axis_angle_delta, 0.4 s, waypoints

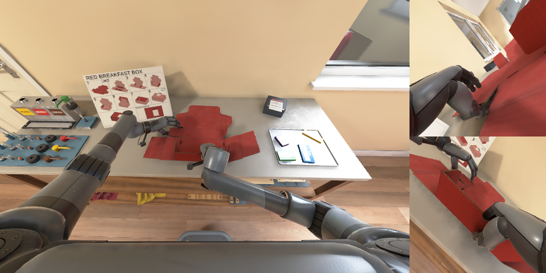R 457 -4 65, 0 1 -100, 99 15 0, 0, tips 16 41 121, 24 56 123, 6 53 124, -13 52 120. L 666 173 41, 27 -58 -77, -32 70 -64, 46, tips 16 -16 124, 26 -77 125, 6 -78 125, -15 -78 121. Base. Head 0 52. Camera 126 0 669, 62 0 -79, 0 -100 0

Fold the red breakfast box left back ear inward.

right position: -0.6 0.0 -4.6; rotation: 0.00 -1.00 0.07 5.6; thumb: 0.4 2.5 -1.3; index: -0.2 -1.9 -1.0; middle: 0.0 -1.3 -0.7; ring: 0.0 0.1 0.0
left position: -0.2 -0.4 1.8; rotation: 0.70 -0.02 0.72 0.7; gripper: 4.5; thumb: 0.0 0.0 0.0; index: 0.0 0.0 0.0; middle: 0.0 0.0 -0.1; ring: 0.0 0.0 0.0
base: 0.0 0.0 0.0
